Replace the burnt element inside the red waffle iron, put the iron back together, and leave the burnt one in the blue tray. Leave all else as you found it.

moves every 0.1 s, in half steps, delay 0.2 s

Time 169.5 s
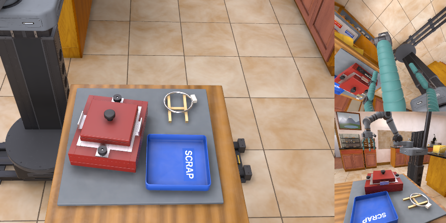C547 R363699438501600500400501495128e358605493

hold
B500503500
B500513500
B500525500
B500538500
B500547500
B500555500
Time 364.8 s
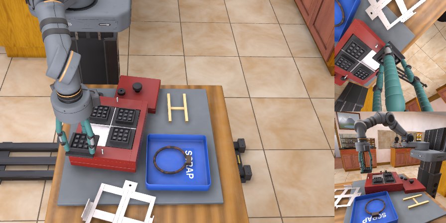C547 R450721432504600502490503401069e426629481

R518524568505500496500
R509544539
R503546516504500499500
R501532504
R501518502
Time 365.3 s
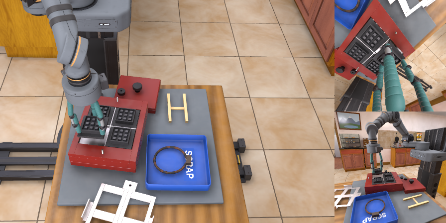C547 R454728447507600506490506401069e425626489

R500510500
hold
hold
hold
hold
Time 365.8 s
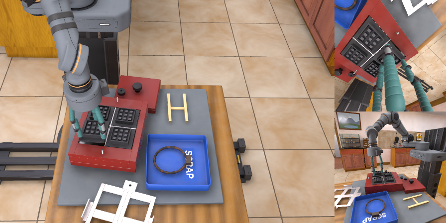C547 R454731447507600506490507401069e426627488

hold
R499502502
R499506502
R496508499
R493510496
R498510499495500506500
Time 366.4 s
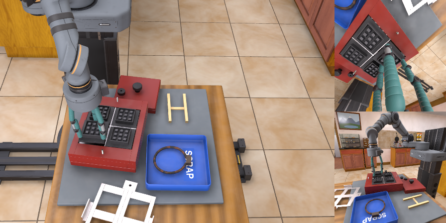C547 R453733447507600506491506401069e425628487

R505512503491500511500
R506510505490500509500
R502508501495500506500
R498504501499500502500
hold
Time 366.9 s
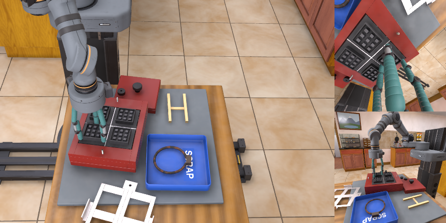C547 R453736448501600500490500400069e429629489

hold
R500500500500500500515
hold
hold
hold
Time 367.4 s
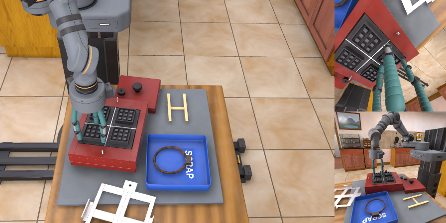C547 R453736447500600500490500400077e429629489

R501498502
R500488500
R500472500
R500448494498506501500
R501432487498512501500
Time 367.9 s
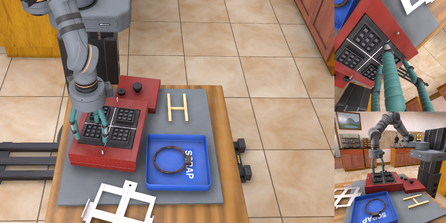C547 R453733447500600500490500400084e428627490

R502434479498522501500
R502450470496530501500
R502468464494534502500
R502484464494536502460e507512488
R502496464494536500460
